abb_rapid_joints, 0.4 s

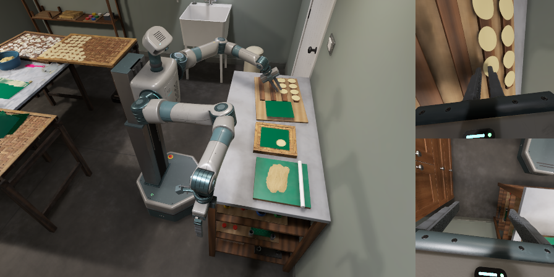R joints 104 4 88 90 76 91 86, 496 -636 1050, 0 0 -100, 0 100 0, 128. L joints 76 68 -82 92 60 -55 -48, 732 545 903, 59 10 -80, 79 13 60, 17. Torso joints 676. Base. Camera 637 -1054 1971, -19 66 -72, 96 26 -1
T_ROB_R: MoveAbsJ [104.0,3.5,88.0,90.0,76.1,91.1,86.1], vmax, fine, tool0;
T_ROB_R: g_MoveTo 128.0;
T_ROB_L: MoveAbsJ [75.7,67.9,-82.3,92.0,60.3,-55.0,-47.8], vmax, fine, tool0;
T_ROB_L: g_MoveTo 16.8;
Set_torso [676.3];
Set_base [0.0,0.0,0.0];

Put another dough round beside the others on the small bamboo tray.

T_ROB_L: MoveAbsJ [74.9,66.5,-82.4,89.5,60.3,-53.8,-48.6], vmax, fine, tool0;
